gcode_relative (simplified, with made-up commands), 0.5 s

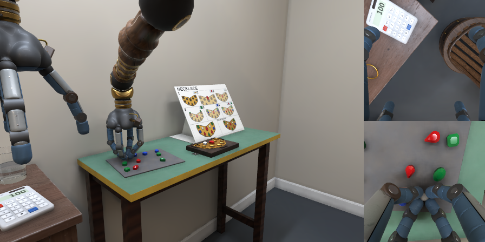R 780 -122 27, 0 0 -100, 72 70 0, 13, tips 0 -16 178, 16 0 178, 0 16 177, -16 0 178. L 469 220 223, 0 0 -100, 0 -100 0, 195, tips 0 110 179, 110 0 179, 0 -110 179, -110 0 179. Camera -3 240 323, 76 -62 -20, -63 -78 0

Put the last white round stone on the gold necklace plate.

T1 G91 G1 X-8.2 Y-55.9 Z39.0 A-0.1 B-0.1 C1.4 S0.0
T2 G91 G1 X0.0 Y0.2 Z0.0
